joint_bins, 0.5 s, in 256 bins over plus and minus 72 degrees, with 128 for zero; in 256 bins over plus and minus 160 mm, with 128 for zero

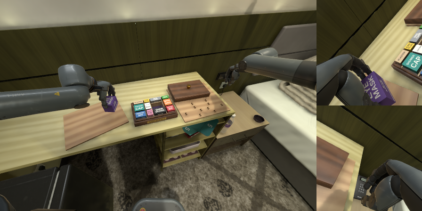R joints 86 72 -99 72 96 -38 21, 729 -419 141, -1 1 -100, 100 0 -1, 13, tips 17 32 124, 25 62 125, 6 62 124, -13 40 66. L joints 75 96 -85 132 56 -51 67, 547 257 154, -1 0 -100, -100 4 1, 64, tips 17 -6 123, 27 -86 124, 6 -86 125, -13 -42 57. Torso joints 665. Base. Camera 130 2 560, 69 1 -73, 2 -100 0

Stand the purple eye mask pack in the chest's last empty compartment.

128 128 128 128 128 128 128 35 128 128 128 128 128 128 128 128 128 128 128 128 139 101 128 109 165 144 62 131 128 128 128 128 128 128 128 128 128 128 128 128 128 128 128 128
